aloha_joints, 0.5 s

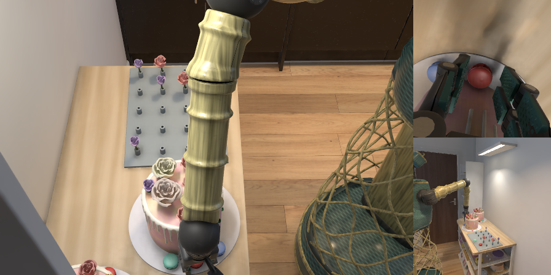R joints 109 4 23 87 128 40 -20, 771 -100 65, -6 -14 -99, 94 -34 -1, 44. Torso joints 802. Camera 1009 277 1169, -34 -49 -80, -82 58 0
[1.903, 0.076, 0.398, 1.526, 2.231, 0.707, -0.353, 0.39, 0.802]

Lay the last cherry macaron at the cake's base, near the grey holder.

[2.070, 0.133, 0.456, 1.623, 2.249, 0.799, -0.478, 0.39, 0.801]
